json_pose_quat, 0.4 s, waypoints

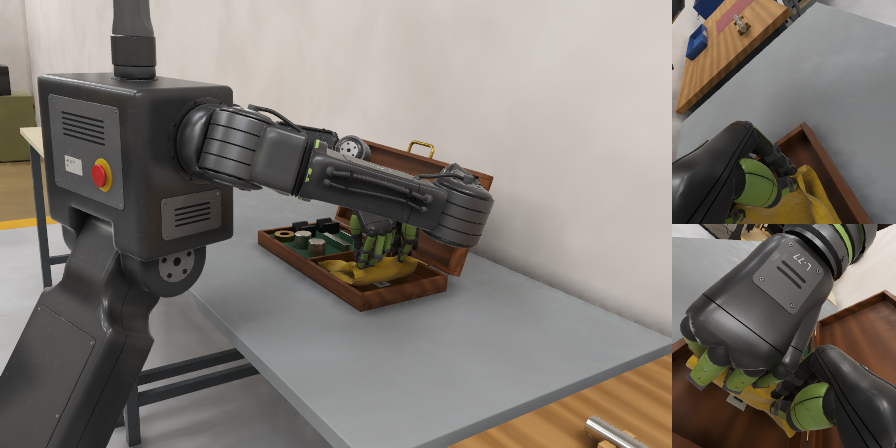R 536 -160 72, 3 13 -99, 27 95 14, 0, tips 16 38 125, 22 52 126, 3 52 126, -13 47 122, -28 49 109. L 443 -134 73, 2 13 -99, 28 95 13, 0, tips 15 -38 125, 22 -51 126, 7 -52 126, -13 -48 122, -28 -49 110. Base. Camera -524 -874 522, 73 62 -29, 65 -76 4
{"right": {"position": [0.536, -0.160, 0.072], "rotation": [0.007, 0.139, 0.988, 0.067], "gripper": 0.000, "thumb": [0.016, 0.038, 0.125], "index": [0.022, 0.052, 0.126], "middle": [0.003, 0.052, 0.126], "ring": [-0.013, 0.047, 0.122], "little": [-0.028, 0.049, 0.109]}, "left": {"position": [0.443, -0.134, 0.073], "rotation": [0.003, 0.143, 0.988, 0.065], "gripper": 0.000, "thumb": [0.015, -0.038, 0.125], "index": [0.022, -0.051, 0.126], "middle": [0.007, -0.052, 0.126], "ring": [-0.013, -0.048, 0.122], "little": [-0.028, -0.049, 0.110]}, "base": [0.000, 0.000, 0.000]}

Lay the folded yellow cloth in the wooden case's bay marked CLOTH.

{"right": {"position": [0.529, -0.186, 0.045], "rotation": [0.009, 0.139, 0.987, 0.082], "thumb": [0.021, 0.077, 0.104], "index": [0.018, 0.029, 0.115], "middle": [0.005, 0.041, 0.120], "ring": [-0.013, 0.049, 0.122], "little": [-0.028, 0.051, 0.109]}, "left": {"position": [0.435, -0.159, 0.046], "rotation": [0.004, 0.143, 0.986, 0.083], "thumb": [0.020, -0.077, 0.104], "index": [0.019, -0.030, 0.115], "middle": [0.005, -0.042, 0.120], "ring": [-0.012, -0.049, 0.122], "little": [-0.028, -0.051, 0.110]}}
